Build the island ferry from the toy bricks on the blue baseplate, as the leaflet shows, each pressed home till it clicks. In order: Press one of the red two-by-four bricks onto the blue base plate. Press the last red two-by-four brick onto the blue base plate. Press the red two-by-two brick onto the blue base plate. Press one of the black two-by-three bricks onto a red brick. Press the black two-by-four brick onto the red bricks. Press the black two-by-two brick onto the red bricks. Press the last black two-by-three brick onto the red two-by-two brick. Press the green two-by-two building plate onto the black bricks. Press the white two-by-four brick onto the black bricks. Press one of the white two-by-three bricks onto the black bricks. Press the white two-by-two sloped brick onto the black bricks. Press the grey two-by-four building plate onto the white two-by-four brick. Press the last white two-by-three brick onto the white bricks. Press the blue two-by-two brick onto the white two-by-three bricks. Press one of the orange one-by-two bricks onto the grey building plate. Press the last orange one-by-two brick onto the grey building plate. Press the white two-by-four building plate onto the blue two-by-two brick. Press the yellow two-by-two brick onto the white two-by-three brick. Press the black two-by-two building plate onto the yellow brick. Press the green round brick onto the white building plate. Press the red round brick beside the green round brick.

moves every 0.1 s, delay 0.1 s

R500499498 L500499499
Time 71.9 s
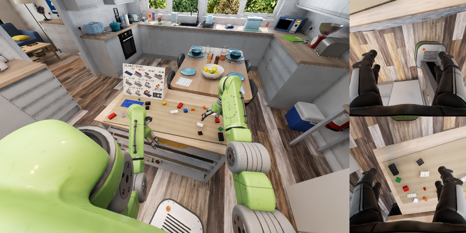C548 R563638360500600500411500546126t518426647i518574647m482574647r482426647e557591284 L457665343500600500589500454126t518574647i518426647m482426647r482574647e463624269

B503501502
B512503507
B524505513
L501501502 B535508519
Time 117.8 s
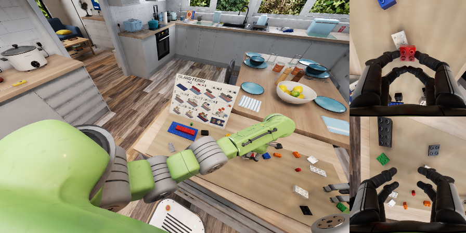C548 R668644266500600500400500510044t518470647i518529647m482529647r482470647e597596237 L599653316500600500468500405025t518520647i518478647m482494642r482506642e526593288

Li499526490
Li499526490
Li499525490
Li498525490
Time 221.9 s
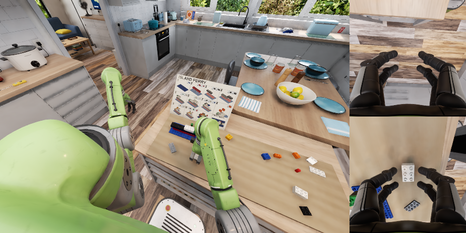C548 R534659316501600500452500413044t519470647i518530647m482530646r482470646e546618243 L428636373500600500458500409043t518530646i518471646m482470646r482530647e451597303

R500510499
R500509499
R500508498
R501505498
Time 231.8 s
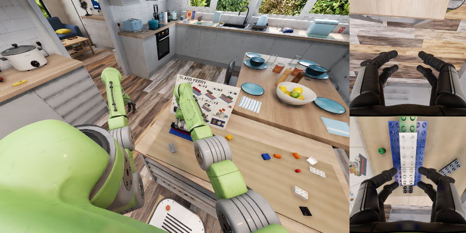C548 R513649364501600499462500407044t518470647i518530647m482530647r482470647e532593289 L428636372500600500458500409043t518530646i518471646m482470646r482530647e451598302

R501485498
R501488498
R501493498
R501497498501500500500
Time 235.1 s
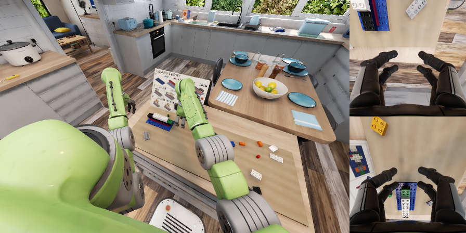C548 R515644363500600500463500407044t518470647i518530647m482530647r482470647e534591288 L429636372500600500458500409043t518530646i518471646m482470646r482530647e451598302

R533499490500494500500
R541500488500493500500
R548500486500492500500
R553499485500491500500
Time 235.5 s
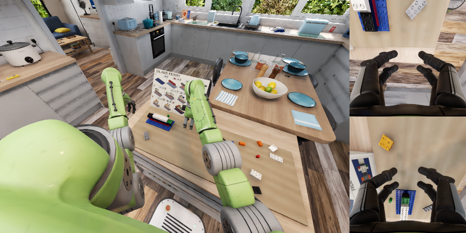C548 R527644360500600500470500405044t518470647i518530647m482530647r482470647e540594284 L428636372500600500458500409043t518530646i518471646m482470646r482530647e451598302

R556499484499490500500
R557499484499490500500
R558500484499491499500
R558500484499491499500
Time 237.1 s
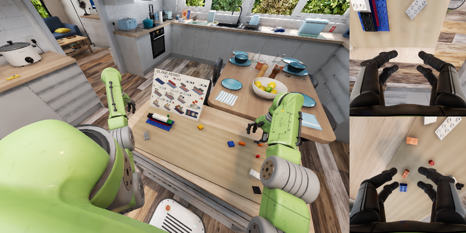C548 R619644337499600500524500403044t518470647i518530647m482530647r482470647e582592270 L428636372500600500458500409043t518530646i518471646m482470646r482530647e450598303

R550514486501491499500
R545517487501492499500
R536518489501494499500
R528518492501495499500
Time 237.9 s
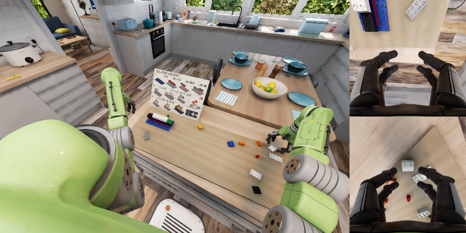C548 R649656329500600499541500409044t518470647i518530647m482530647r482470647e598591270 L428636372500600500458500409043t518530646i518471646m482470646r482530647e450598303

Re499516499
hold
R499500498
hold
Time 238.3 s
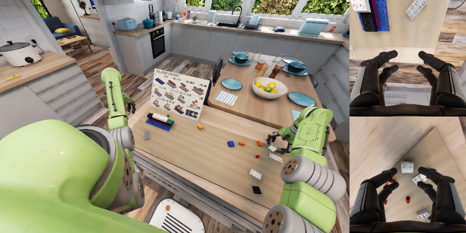C548 R649657329500600500541500409044t518470647i518530647m482530647r482470647e598594270 L428636372500600500458500409043t518530646i518471646m482470646r482530647e450598303

hold
hold
R499499499
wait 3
R499500498
R498501498501500499500
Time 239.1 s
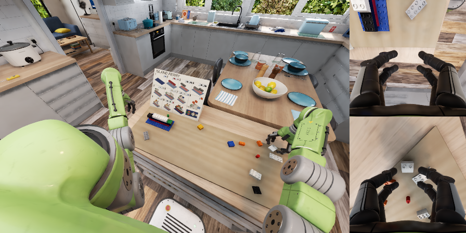C548 R649657329500600499541500409044t518470647i518530647m482530647r482470647e598594270 L428636372500600500458500409043t518530646i518471646m482470646r482530647e450598303

R498504498
R498507499
R498510499
R499511499
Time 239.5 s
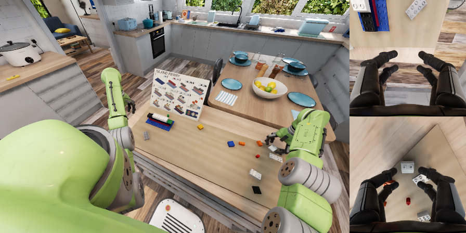C548 R648659329500600500541500409044t518470647i518530647m482530647r482470647e598596270 L428636372500600500458500409043t518530646i518471646m482470646r482530647e450598303

R500511498
R500510498t500503500i500497500m500497500r500503500
R500508499t500509500i500491500m500491500r500508500
R499505499t500512500i500488500m500488500r500512500
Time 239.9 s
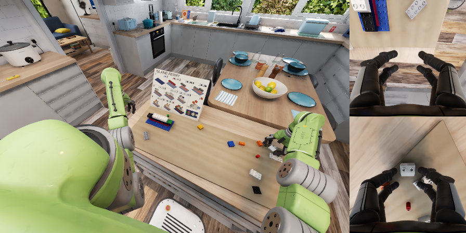C548 R648664329501600500541500409037t518474647i518527647m482527647r482473647e597599270 L428636372500600500458500409043t518530646i518471646m482470646r482530647e450598303

Rt500506500i500494500m500499500r500505500
Rt500505497i500491496m500488496r500509497
R498503499t500515492i500476489m500474489r500521490
Rt500525487i500463480m500463481r500532482
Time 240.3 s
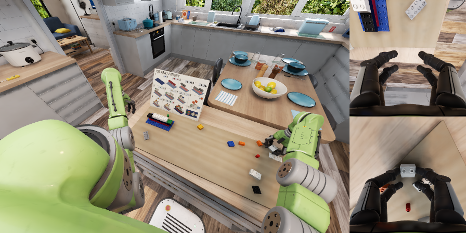C548 R648664329501600500541500409026t518480646i518522646m482514643r482488643e597599270 L428636372500600500458500409043t518530646i518471646m482470646r482530647e450598303

Rt500523489m500474486r500525486
Rt500527488i500461480m500480490r500520490
Rr500519490
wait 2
R499497498
R499493498
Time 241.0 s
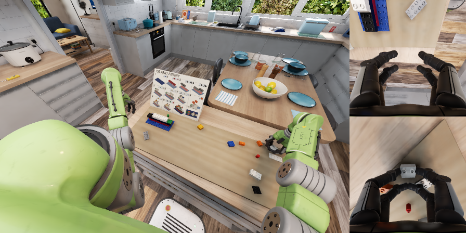C548 R648665329501600500541500409025t518481645i518522645m482505640r482495640e597599270 L428636372500600500458500409043t518530646i518471646m482470646r482530647e450598303

R500486499t500524490i500464483m500483491r500517491
R500482499t500517493i500472489m500492496r500509496
R500479499t501511496i500481494m500499500r500501500
R500480498
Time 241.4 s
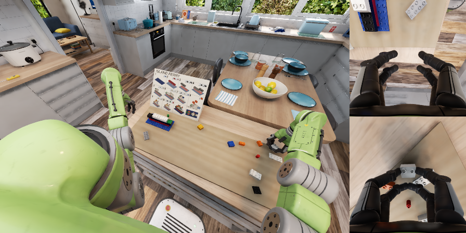C548 R648659329501600500541500409026t518481646i518522646m482506641r482494641e597597270 L428636372500600500458500409043t518530646i518471646m482470646r482530647e450598302

R500482499
R500486499t500512496
R500491499499500501500
hold
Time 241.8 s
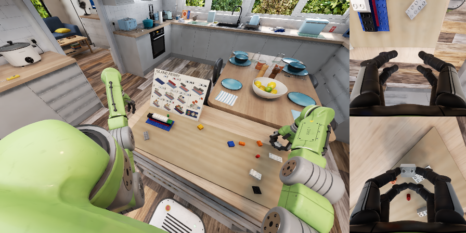C548 R648653329501600500541500409026t519480646i518522646m482507641r482493642e598593270 L428636372500600500458500409043t518530646i518471646m482470646r482530647e450598303

hold
R499499498
hold
hold
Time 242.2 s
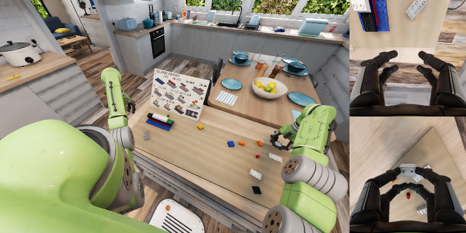C548 R648652329500600499541500409026t519480646i518522646m482507641r482493642e598593270 L428636372500600500458500409043t518530646i518471646m482470646r482530647e450598302

hold
B500505500
B500515500
B500527500
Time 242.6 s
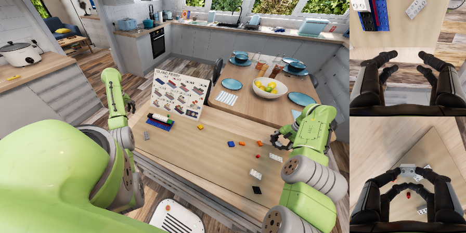C548 R648652329500600500541500409026t519480646i518522646m482507641r482493642e597593271 L427636373500600500458500409043t518530646i518471646m482470646r482530647e450598303

B500537500
R494497502500500499500i501482494m500499499r500502499 B500546500
B499554499
R498499499 B499559499
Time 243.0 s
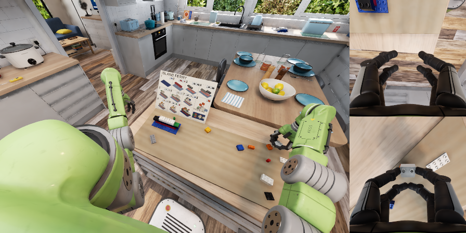C548 R648652329500600500541500409026t519480646i518522646m482507641r482493642e597593271 L427636372500600500458500409043t518530646i518471646m482470646r482530647e449598303

B500562499
Ri501481494m500498500 B500562500
B500561500
Ri501481494m500497499 B499558500
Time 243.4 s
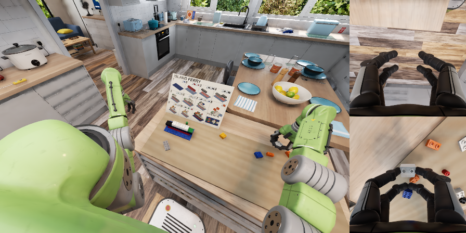C548 R648652329500600500541500409026t519480646i518522646m482507642r482494641e601593269 L428636372500600500458500409043t518530646i518471646m482470646r482530647e453598301

Ri501481493 B500553500
Ri501482493m500498499 B500545500
Ri502482494 B500535500
Ri502482494 B499525500
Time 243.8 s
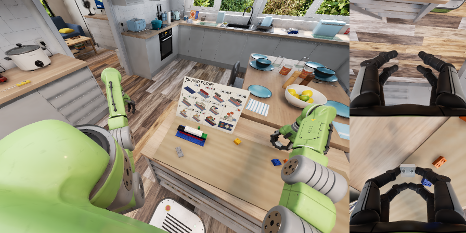C548 R649652328500600499541499409026t519480646i518522646m482507642r482493642e600593269 L429637372501600500458500409043t518530646i518471646m482470646r482530647e452598301

Ri502482494 B500514500
Ri502482494
Ri502482494
Ri502482494
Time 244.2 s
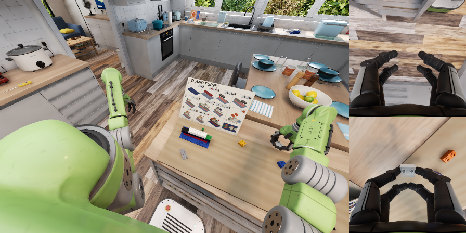C548 R649652328500600500541500409026t519480646i518522646m482507642r482493642e599593270 L429636372500600500457500409043t518530646i518471646m482470646r482530647e451598302

Ri502482494
Ri502482494r500501500
Ri502482494
Ri502482494
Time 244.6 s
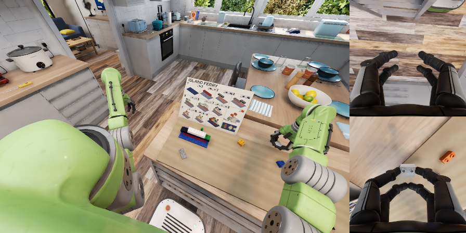C548 R648652329500600500541500409026t519480646i518522646m482507642r482493642e598593270 L428636372500600500458500409043t518530646i518471646m482470646r482530647e450598302

Rt499512496i502482494r500502499
Ri502482494
Ri502482494
R499499499i502482494m500499500
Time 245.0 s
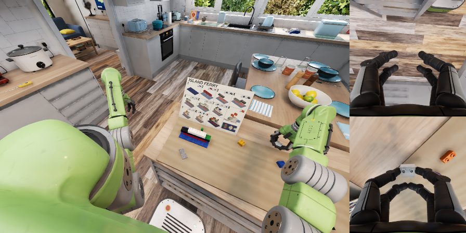C548 R648652329500600500541500409026t518479646i518522646m482507642r482493642e598593270 L428636372500600500458500409043t518530646i518471646m482470646r482530647e450598303

R496496499i502483494
R491493500500501500500i502483494
R484488502500503500500i502483494r500501499
R476485505500505500500i502483494
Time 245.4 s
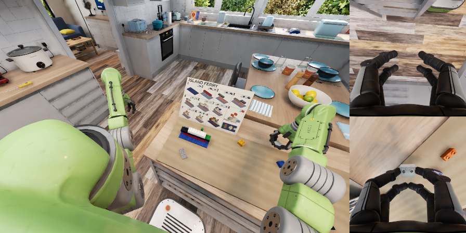C548 R646651329500600500540500408026t518479646i518522646m482507642r482493642e597593270 L428636372500600500458500409043t518530646i518471646m482470646r482530647e450598302

R467484507500506500500t501513495i502481493m500497498r500503498
R459485508500507500500t501516494i502477491m500493497r500507497
R452486510500509500500t500519493i502473489m500490495r500510496
R446488512499510501500t500521491i502470486m500487493r500513493
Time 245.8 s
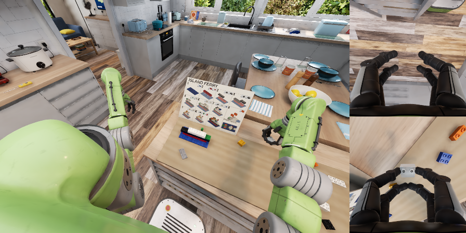C548 R629644333501600501530500405026t518480646i518522646m482506641r482494641e587595269 L428636372500600500458500409043t518530646i518471646m482470646r482530647e450598303

R444493513499510501500t500523490i502466484m500485492r500515492
R443496513500510501500t500525489i502464482m500482490r500517490
R443499512500510501500t500524489i502465483m500483491r500516491
R443499512500511501500i502466483m500484491
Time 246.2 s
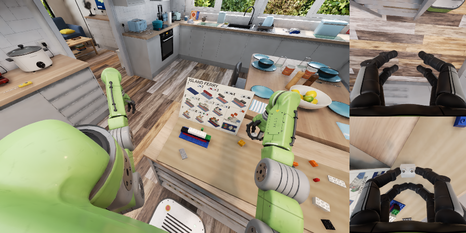C548 R606642339500600500516500401025t518480646i518521646m482505641r482495641e575598270 L428636372500600500458500409043t518530646i518471646m482470646r482530647e450598303

R444500512499511500500i502466484r500515492
R444500513500510500500t500523490i502466484m500485492
R444500513500510501500i502466484
R444499512500510501500i502467484
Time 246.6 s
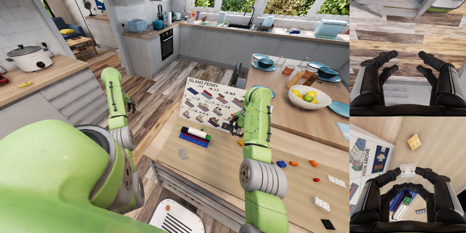C548 R586642344501600500503500400025t518480646i518521646m482505641r482495641e567599272 L428636372500600500458500409043t518530646i518471646m482470646r482530647e450598303

R444499512500510501500t500517494i502475490m500493497r500507497
R444499512500510501500t500518493i502473489m500491496r500509496
R444499512500510501500t500517494i502475490m500493497r500507497
R444499512501511500500t500515495i502478492m500496498r500504498
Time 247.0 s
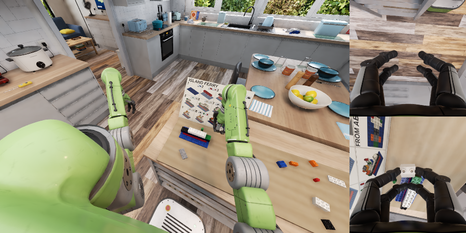C548 R560642351500600499486499401026t518480646i518521646m482506642r482494641e555601277 L428636372500600500458500409043t518530646i518471646m482470646r482530647e451598302

R444499512501511500500t500511496i502483494m500500499r500499500
R444499512501510501500t500514495i502480493m500497499r500503499
R445500512500510501500t500516493i502477491m500494497r500506497
R447502511500510501500t500519492i502474489m500490495r500510495
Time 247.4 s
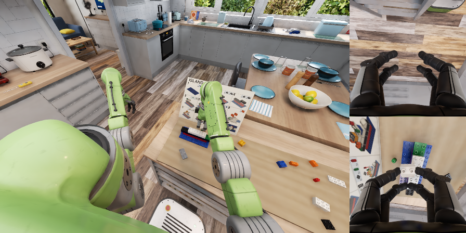C548 R537642356500600499471499404026t518480647i518521646m482506642r482494642e544600282 L428636372500600500458500409043t518530646i518471646m482470646r482530647e451598302

R453505510501509500500t500521491i502471487m500488493r500512493
R460508508501507500500t500523490i502468485m500486492r500515492
R469510506501505501500i502468485
R477512504501504501500i502468485
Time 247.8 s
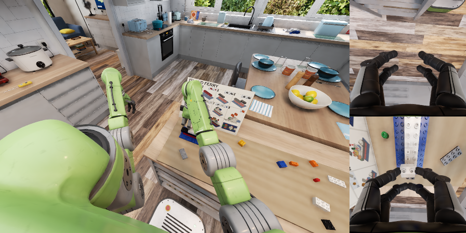C548 R521645360501600499462499408025t518480646i518521646m482506641r482495641e537599286 L428636372500600500458500409043t518530646i518471646m482470646r482530647e451598302

R487512502501503501500i502468485r500514493
R494511500t500522490i502468485
R499507499i502468485
R500505498t500516493i503476490m500494497r500506497
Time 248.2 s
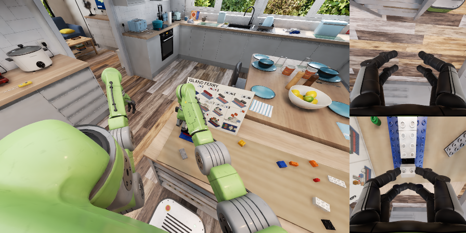C548 R515650362500600499459500409025t518480646i518521646m482506641r482495641e534600288 L429636372500600500458500409043t518530646i518471646m482470646r482530647e451598302

Rt500510497i503485495m500502501r500498501
R501500498i503484495
Rt500511496i503484494m500500501
Ri503484495m500499500r500501500
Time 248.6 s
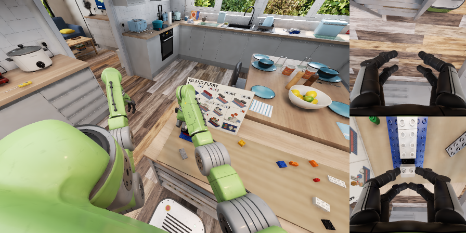C548 R515651362500600500459500409027t518479647i518522646m482508642r482493642e534601287 L428636372500600500458500409043t518530646i518471646m482470646r482530647e451598302

Ri503484495
Ri503484495
R501499498i503484495
Ri503484494
R501499498i503484494
Ri503484494
